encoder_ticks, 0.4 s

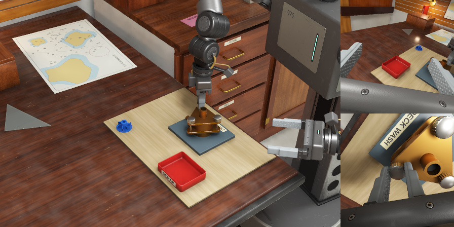R joints 124 -2 -129 104 -44 24 -143, 479 -35 100, 0 0 -100, 38 92 0, 24. L joints 6 52 33 131 -60 6 -101, 482 352 255, 74 -66 -11, -67 -74 -5, 110. Torso joints 618. Base. Camera 1147 1081 1065, -35 -71 -62, -90 44 1
3459,2029,583,3234,1548,2325,418,24,2116,2640,2427,3539,1366,2117,903,110,618,0,0,2048

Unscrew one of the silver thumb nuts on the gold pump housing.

3438,2043,617,3230,1500,2314,624,35,2116,2640,2427,3539,1366,2117,902,110,618,0,0,2048
